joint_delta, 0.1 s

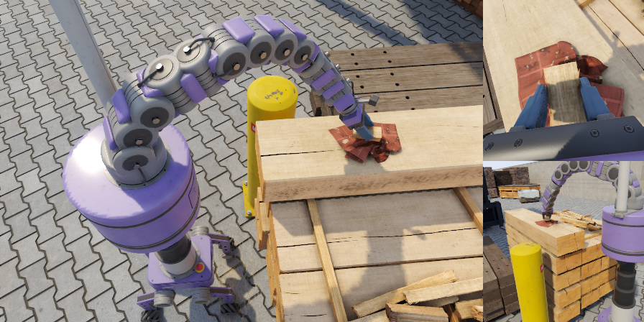R joints -19 24 -3 17 -78 9 -68, 765 167 1089, 65 -23 -72, -32 -95 1, 49. Torso joints 342. Base. Camera 289 -517 1978, 3 56 -83, 100 -8 -2

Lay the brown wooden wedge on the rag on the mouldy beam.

R512507489497485499527490 B500500500
